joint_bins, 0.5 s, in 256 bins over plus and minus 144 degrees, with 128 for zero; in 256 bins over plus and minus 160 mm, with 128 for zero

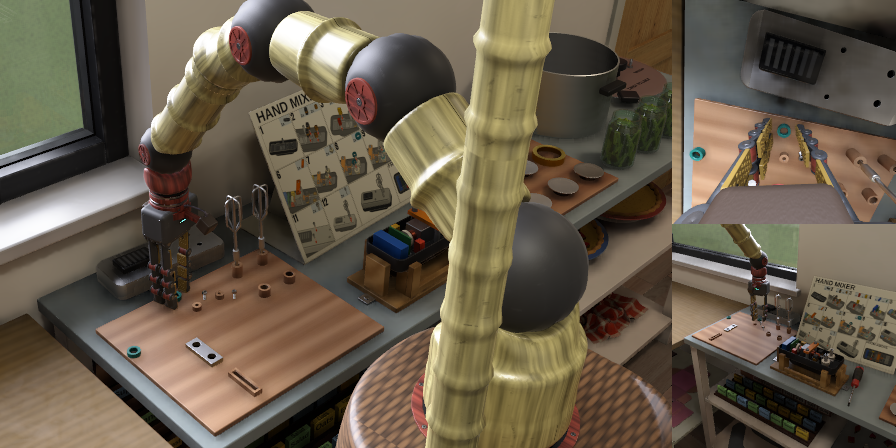R joints 11 59 25 55 0 40 -21, 744 -132 33, 0 0 -100, 18 -98 0, 38. Torso joints 377. Base. Camera -300 695 1038, 53 -64 -55, -75 -66 5

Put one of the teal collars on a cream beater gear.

128 128 128 128 128 128 128 26 128 128 128 128
